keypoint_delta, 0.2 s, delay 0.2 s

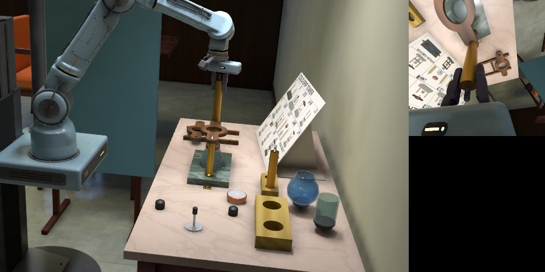R 69 435 1664, 0 100 0, -96 0 30, 25. Camera 702, 3 35 94, 100 -7 0

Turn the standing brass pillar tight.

R507499508465500495534500505
